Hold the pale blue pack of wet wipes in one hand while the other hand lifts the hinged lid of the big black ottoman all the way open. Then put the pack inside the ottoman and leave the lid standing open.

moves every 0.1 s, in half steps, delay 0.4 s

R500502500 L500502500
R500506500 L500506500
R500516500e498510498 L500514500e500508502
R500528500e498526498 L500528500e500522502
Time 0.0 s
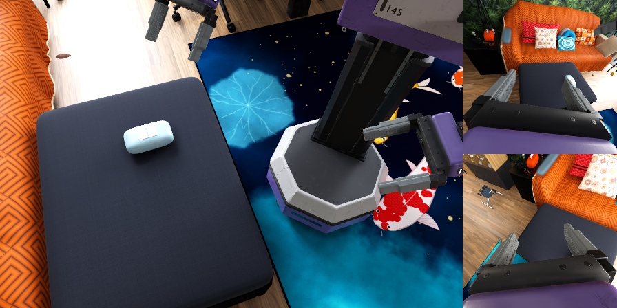C561 R472630378461566436415501553094e506632487 L562632318408539495495503600094e689576322

R500542500e498540498 L500544500e500536502
R500554500e500548500 L500556500e500548500
R500562500e502550502 L500562500e500554498
R500560500e500550502 L500558500e500552500
R500556500e498550500 L500556500e500550500
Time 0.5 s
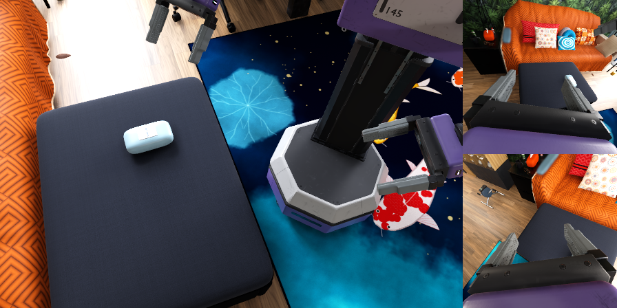C561 R472633378461567436415501553094e506636487 L562635318408540495495503600094e689580322

R500554500e498550498 L500554500e500548502
R500552500e496548499 L500552500e500546502
R500552500e496548499 L500552500e501544504
R502554500e498552498 L500554500e500548502
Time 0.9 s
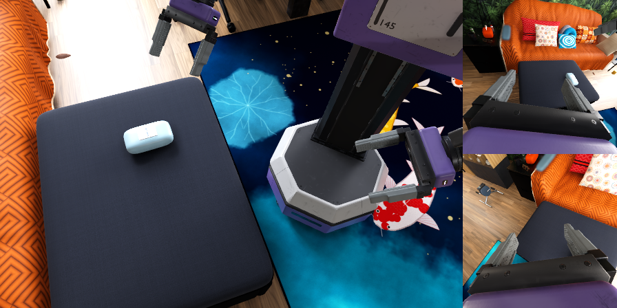C561 R472643378461567436415501553094e507645487 L562645318408540495495503600094e689590322

R502554500e498552498 L500556500e500548502
R500552500e498550498 L500554500e500546502
R500552500e498548498 L500552500e500546502
R500552500e498546498 L500550500e500544502
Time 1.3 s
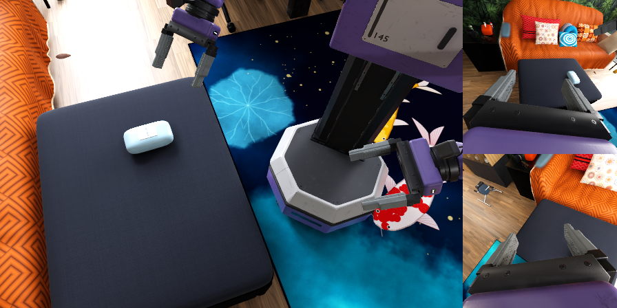C561 R472652378461567436415501553094e507655487 L562654318408539495495503600094e689599322

R500550500e496546499 L500548500e501542504
R500550500e495548497 L500548500e501542504
R500544500e493546497 L500546500e501540506
R500534500e491540495 L500536500e501532508
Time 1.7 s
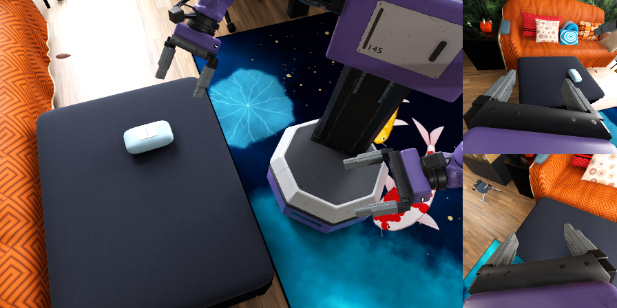C561 R472661378461567436415501553094e507664487 L562664318408540495495503600094e689608322

R500520500 L500522500
hold
hold
hold
